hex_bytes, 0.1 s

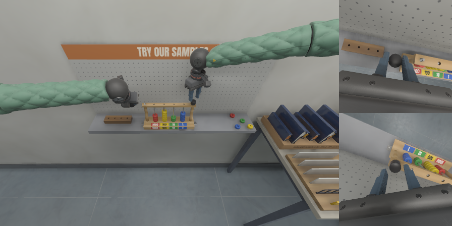R 132 458 590, 0 100 0, -82 0 -57, 38. L -205 485 575, 1 82 57, 100 0 -1, 29. Base. Head 0 44. Camera 669, 0 70 72, 100 0 0

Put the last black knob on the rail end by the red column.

8007FB802800800800A7B7F78E27C8800800800CAC800800800800800
